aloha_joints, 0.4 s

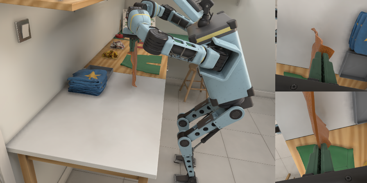R joints 140 25 -92 89 108 -97 -25, 522 -105 282, -1 0 -100, 100 -1 -1, 3. L joints 133 23 -83 88 102 -103 -24, 525 96 282, -1 1 -100, 100 -1 -1, 2. Torso joints 370. Base. Camera 334 1334 691, 9 -87 -49, -98 -15 9
[2.323, 0.408, -1.450, 1.529, 1.783, -1.796, -0.422, 0.02, 2.436, 0.440, -1.610, 1.556, 1.887, -1.688, -0.436, 0.03, 0.370, 0.000, 0.000, 0.000]

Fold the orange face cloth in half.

[2.322, 0.407, -1.450, 1.529, 1.782, -1.796, -0.423, 0.00, 2.436, 0.440, -1.610, 1.556, 1.886, -1.687, -0.436, 0.00, 0.370, 0.000, 0.000, 0.000]
